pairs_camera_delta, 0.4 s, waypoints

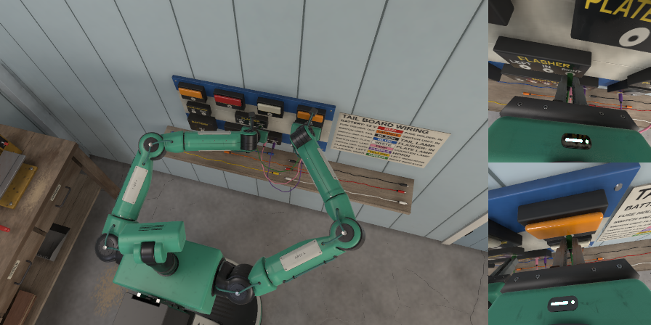R 263 -150 1537, 26 -30 92, 96 21 -20, 11. L 68 -149 1674, 25 -30 92, 96 23 -18, 11. Base. Camera 1713, -8 -44 -89

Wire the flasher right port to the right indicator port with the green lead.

R: position x=+0 y=+0 z=+1 rotation rx=-0.1 ry=-0.1 rz=+0.1 grip=-11 | L: position x=+0 y=-2 z=+0 rotation rx=-0.1 ry=+0.0 rz=+0.0 grip=+16 | base forward=+1 left=+0 turn_left=+0.0
